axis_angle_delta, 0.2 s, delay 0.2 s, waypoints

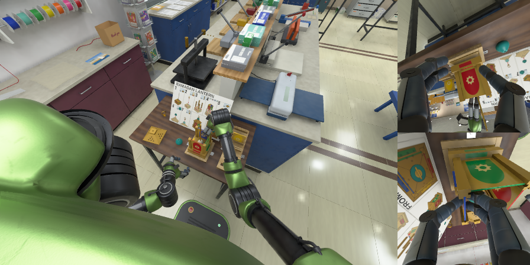R 528 190 159, -13 34 -93, -99 -4 12, 0, tips 0 -9 145, 12 8 146, -12 7 147. L 300 229 114, 64 -6 -77, 42 86 28, 55, tips 0 37 145, 12 -36 147, -12 -36 146. Base. Camera 96 32 844, 50 24 -83, 43 -90 0

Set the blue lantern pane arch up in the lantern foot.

right position: 0.1 0.0 0.0; rotation: -0.80 -0.59 -0.02 0.5; gripper: 1.6; thumb: 0.0 -0.8 0.0; index: 0.0 0.8 0.0; middle: 0.0 0.9 0.0
left position: 0.0 0.0 0.0; rotation: -0.06 0.52 -0.85 0.3; gripper: 5.5; thumb: 0.0 0.0 0.0; index: 0.0 0.0 0.0; middle: 0.0 0.0 0.0
base: 0.0 0.0 0.0
